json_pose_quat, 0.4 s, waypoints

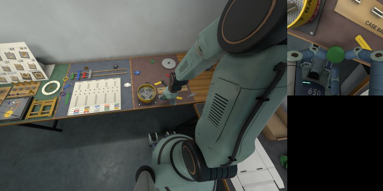R 311 -2 868, 1 0 -100, -6 -100 0, 36, tips 0 -25 133, 23 15 133, -22 13 131. Base. Head -6 63. Camera 31 204 1510, 46 -5 -89, -11 -99 0
{"arm": {"position": [0.311, -0.002, 0.868], "rotation": [0.001, 1.000, -0.030, 0.006], "gripper": 0.036, "thumb": [0.000, -0.025, 0.133], "index": [0.023, 0.015, 0.133], "middle": [-0.022, 0.013, 0.131]}, "base": [0.000, 0.000, 0.000], "head": [-0.106, 1.097]}

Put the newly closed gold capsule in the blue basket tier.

{"arm": {"position": [0.313, -0.002, 0.867], "rotation": [0.001, 1.000, -0.030, 0.004], "gripper": 0.033, "thumb": [0.000, -0.023, 0.132], "index": [0.022, 0.013, 0.131]}, "base": [0.075, -0.005, -0.002]}
